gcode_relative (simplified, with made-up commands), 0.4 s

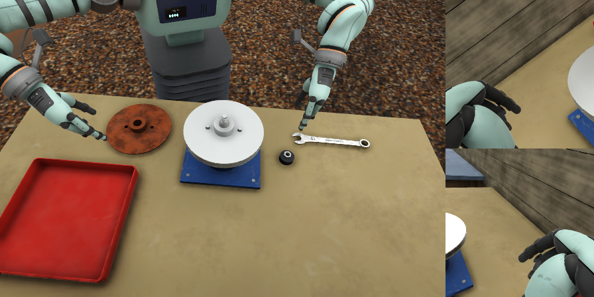R 539 -290 236, -11 52 -85, 98 21 0, 43, tips 12 1 104, 13 78 105, 5 37 62. L 606 146 195, -1 -24 -97, -93 37 -8, 45, tips 12 1 104, 12 -79 106, 5 -36 62. Base. Camera 926 -161 638, -52 20 -83, 31 95 3

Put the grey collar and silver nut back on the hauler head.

T1 G91 G1 X0.1 Y0.3 Z0.0 A0.0 B0.0 C0.0 S43.7
T2 G91 G1 X4.0 Y8.8 Z-47.6 A10.4 B-1.1 C-11.1 S45.9
